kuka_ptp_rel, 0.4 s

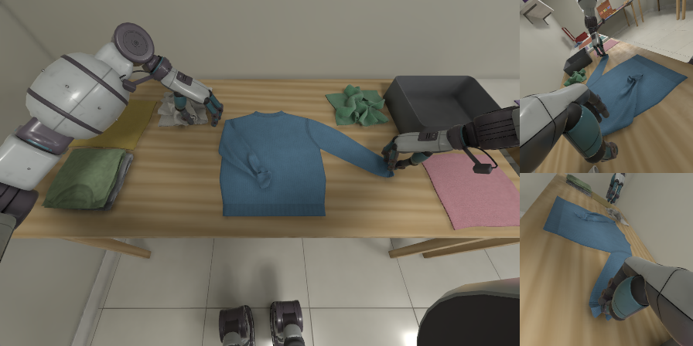R joints -6 122 -22 113 23 17 52, 506 -491 825, 1 -4 -100, 62 78 -3, 0, tips 19 49 153, 31 58 153, 7 63 154. L joints 79 41 -49 95 92 -83 -53, 701 134 905, 0 1 -100, 10 100 1, 57, tips 22 -19 153, 30 -97 154, 5 -96 155. Torso joints 444. Base. Head -6 60. Camera 200 -8 1382, 50 -5 -86, -11 -99 0

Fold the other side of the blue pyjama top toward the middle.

R: PTP_REL {A1 2.37, A2 8.55, A3 0.01, A4 4.40, A5 -2.42, A6 1.81, A7 -0.30}
L: PTP_REL {A1 0.04, A2 -0.07, A3 -0.04, A4 -0.05, A5 -0.04, A6 -0.02, A7 0.03}
L: GRIP(56.6)
